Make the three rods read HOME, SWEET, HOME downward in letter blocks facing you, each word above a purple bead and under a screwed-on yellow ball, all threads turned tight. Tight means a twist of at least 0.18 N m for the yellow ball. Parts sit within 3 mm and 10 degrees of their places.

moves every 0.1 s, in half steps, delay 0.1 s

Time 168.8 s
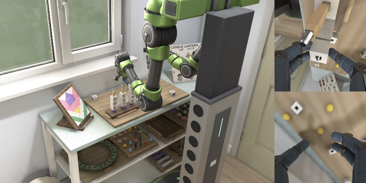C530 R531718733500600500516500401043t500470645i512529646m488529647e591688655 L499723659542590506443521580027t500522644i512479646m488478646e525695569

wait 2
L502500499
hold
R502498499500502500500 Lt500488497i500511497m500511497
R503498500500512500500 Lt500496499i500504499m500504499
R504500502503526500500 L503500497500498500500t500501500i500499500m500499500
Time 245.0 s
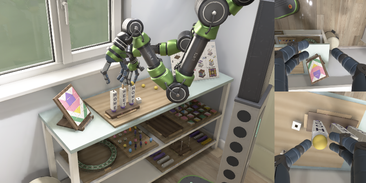C530 R500716659496600492450491414033t500475645i512525646m488524646e577638635 L481644529493600500417494445043t500530646i512470646m488471646e552658535

R501498502501356502500
R500498500501358502500
R502498499500358500500
R502498499500358500500
R500500500501364502500
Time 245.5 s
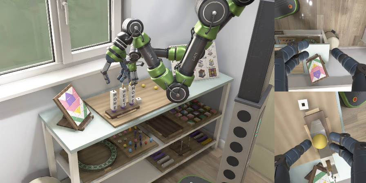C530 R500716659506600492552490415033t500475645i512525646m488524646e591648634 L481644529493600500417494445043t500530646i512470646m488471646e552658535

R498498501501398504500
hold
hold
R506500501500496500500
hold
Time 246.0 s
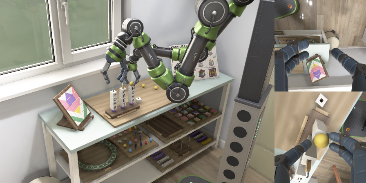C530 R499716659508600497593492465033t500475645i512525646m488524646e596651635 L481644529493600500417494445043t500530646i512470646m488471646e552658535

hold
R503498500500502500500t500501500i500498500m500498500
Rt500504500i500495500m500495500
R503498500500504500500
R506500501500512500500i500495500m500495500
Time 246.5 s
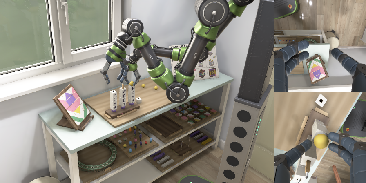C530 R499716659508600497593492464029t500476645i512522646m488522647e596651635 L481644529493600500417494445043t500530646i512470646m488471646e552658535

R507500502499550498500t500504500i500496500m500496500
R507500502499590498500t500499500i500499500m500499500
R504498502500624500500t500507498i500495498m500495498
R505500503501638502500t500518493i500487495m500487495
R504498502503644500500t500528486i500479491m500479491
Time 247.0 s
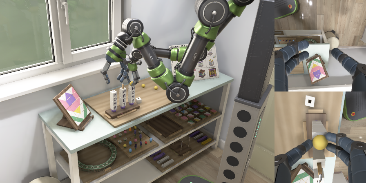C530 R500716659506600492562490422021t500479645i512518646m488517646e593650634 L481644529493600500417494445043t500530646i512470646m488471646e552658535

R504498502503646500500t500526488
R506496501502644499500t500524489
R506496501502644499500
R504496499500644500500t500523490i500481493
R504496499502644499500t500522490i500482493m500481492
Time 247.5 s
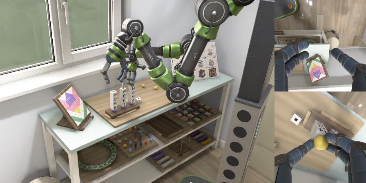C530 R501716659497600491461491408018t500482644i512517645m488517645e581642634 L481644529493600500417494445043t500530646i512470646m488471646e552658535

R506496498502644499500
R506496498502644499500i500483493m500482493
R505496496500644500500t500522490
R505496496500644500500
R505496496500644500500t500521491i500484494m500483493
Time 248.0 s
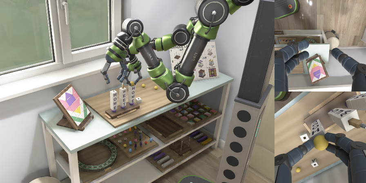C530 R501716659491600499401491491018t500481644i512516645m488516645e569629640 L481644529493600500417494445043t500530646i512470646m488471646e552658535

R505496496499644498500
R503496497499644498500
R502496496499644498500
R502498496500644500500
R502498496498644501500
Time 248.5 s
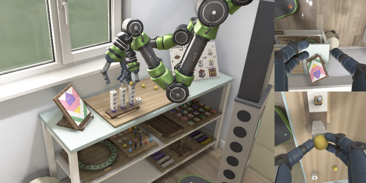C530 R500716659496600508444491583018t500481644i512516645m488516646e571631645 L481644529493600500417494445043t500530646i512470646m488471646e552658535

R502498499498644501500
R502498499498644501500
R500498500498644501500
R500498500500644500500
R501498502501646502500
